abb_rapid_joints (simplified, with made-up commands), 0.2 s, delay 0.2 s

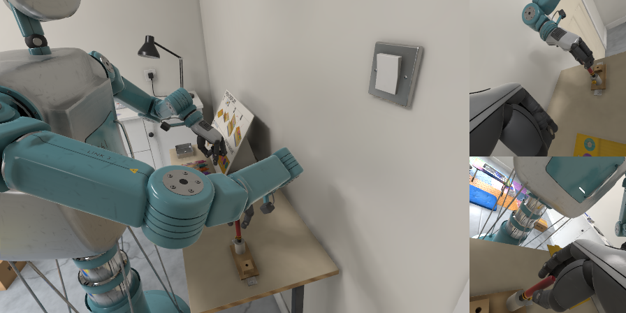R joints 74 20 -86 66 113 -86 -104, 428 -80 854, -7 5 -100, -82 57 9, 20, tips 15 29 125, 24 64 126, 6 64 125. L joints 27 47 -40 138 34 -75 29, 386 140 923, 6 -4 -100, -82 56 -8, 0, tips 21 -44 80, 17 -48 124, 6 -44 74. Torso joints 323. Base. Camera 401 -644 1353, 6 88 -47, 99 -11 -8
T_ROB_R: MoveAbsJ [73.6,19.9,-86.3,65.6,113.5,-85.9,-104.5], v10, fine, tool0;
T_ROB_R: g_MoveTo 19.8;
T_ROB_R: Set_thumb [15.3,29.4,124.8];
T_ROB_R: Set_index [23.7,64.0,125.8];
T_ROB_R: Set_middle [6.2,64.4,124.9];
T_ROB_L: MoveAbsJ [27.3,46.9,-40.1,138.1,33.9,-74.8,28.7], v10, fine, tool0;
T_ROB_L: g_MoveTo 0.0;
T_ROB_L: Set_thumb [20.9,-44.1,80.5];
T_ROB_L: Set_index [17.2,-47.8,124.5];
T_ROB_L: Set_middle [5.9,-43.9,74.2];
Set_torso [322.5];
Set_base [0.0,0.0,0.0];

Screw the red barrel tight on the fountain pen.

T_ROB_R: MoveAbsJ [78.8,0.8,-97.0,49.2,103.3,-108.1,-146.8], v400, fine, tool0;
T_ROB_R: g_MoveTo 19.9;
T_ROB_R: Set_thumb [15.2,29.5,124.8];
T_ROB_R: Set_index [23.4,64.8,125.1];
T_ROB_R: Set_middle [6.2,65.1,124.3];
T_ROB_L: MoveAbsJ [27.2,46.9,-40.1,138.0,33.9,-74.6,28.6], v10, fine, tool0;
T_ROB_L: Set_thumb [20.9,-44.1,80.4];
T_ROB_L: Set_index [16.9,-47.6,124.8];
T_ROB_L: Set_middle [5.9,-43.9,74.1];
Set_base [-0.1,-0.2,0.0];
